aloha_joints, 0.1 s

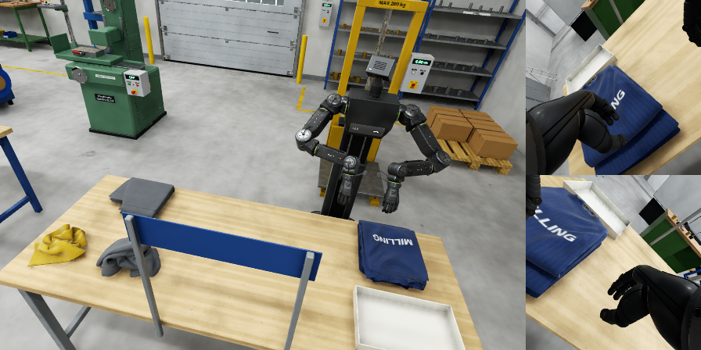R joints 61 30 -74 97 41 -81 64, 544 -78 192, -18 0 -98, 98 0 -18, 24, tips 13 21 105, 18 58 105, 3 58 105, -11 59 103, -23 60 92. L joints 57 35 -69 100 41 -81 59, 543 114 192, -18 0 -98, -98 1 18, 24, tips 13 -21 104, 18 -58 105, 3 -58 105, -11 -58 102, -23 -60 92. Torso joints 869. Base. Camera 1772 -318 1155, -80 -13 -58, -21 98 7
[0.991, 0.604, -1.197, 1.737, 0.711, -1.408, 1.032, 0.30, 0.013, -0.021, 0.104, 0.018, -0.058, 0.105, 0.003, -0.058, 0.105, -0.011, -0.058, 0.102, -0.023, -0.060, 0.092, 1.066, 0.520, -1.299, 1.691, 0.718, -1.414, 1.123, 0.30, 0.013, 0.021, 0.105, 0.018, 0.058, 0.105, 0.003, 0.058, 0.105, -0.011, 0.059, 0.103, -0.023, 0.060, 0.092, 0.869, 0.000, 0.000, 0.000]

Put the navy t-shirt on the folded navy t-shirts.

[0.990, 0.639, -1.202, 1.754, 0.707, -1.386, 1.028, 0.34, 0.013, -0.019, 0.104, 0.018, -0.060, 0.105, 0.003, -0.061, 0.105, -0.011, -0.060, 0.102, -0.023, -0.063, 0.092, 1.073, 0.494, -1.315, 1.683, 0.700, -1.411, 1.149, 0.33, 0.013, 0.019, 0.105, 0.018, 0.059, 0.105, 0.003, 0.059, 0.105, -0.011, 0.060, 0.103, -0.023, 0.060, 0.092, 0.870, 0.000, 0.000, 0.000]
